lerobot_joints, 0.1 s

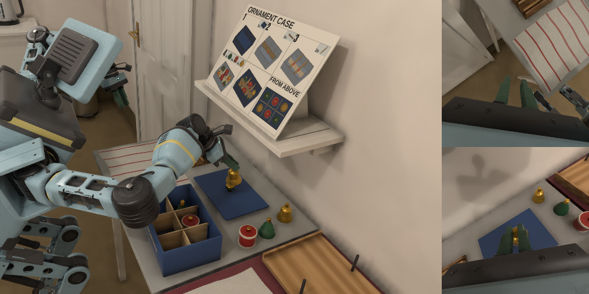R joints 141 56 -89 102 -121 79 -112, 669 -350 928, 68 -20 -70, -33 -94 -5, 11. L joints 13 121 45 127 121 -61 6, 450 224 931, 26 -33 -91, -75 -66 3, 22. Torso joints 230. Base. Camera 146 -1172 1587, 42 74 -52, 89 -46 7
{"right_j1.pos": 141.2, "right_j2.pos": 55.8, "right_j3.pos": -89.5, "right_j4.pos": 102.4, "right_j5.pos": -120.7, "right_j6.pos": 79.2, "right_j7.pos": -111.9, "right_grip.pos": 10, "left_j1.pos": 12.7, "left_j2.pos": 121.3, "left_j3.pos": 44.7, "left_j4.pos": 126.7, "left_j5.pos": 121.0, "left_j6.pos": -60.6, "left_j7.pos": 5.8, "left_grip.pos": 20, "t1.pos": 229.7, "forward.pos": 0.0, "left.pos": 0.0, "turn_left.pos": 0.0}

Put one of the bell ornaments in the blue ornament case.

{"right_j1.pos": 144.0, "right_j2.pos": 62.4, "right_j3.pos": -87.7, "right_j4.pos": 107.2, "right_j5.pos": -116.7, "right_j6.pos": 87.1, "right_j7.pos": -110.8, "right_grip.pos": 0, "left_j1.pos": 12.6, "left_j2.pos": 121.4, "left_j3.pos": 44.7, "left_j4.pos": 126.7, "left_j5.pos": 121.0, "left_j6.pos": -60.6, "left_j7.pos": 5.8, "left_grip.pos": 20, "t1.pos": 230.0, "forward.pos": 0.0, "left.pos": 0.0, "turn_left.pos": 0.0}
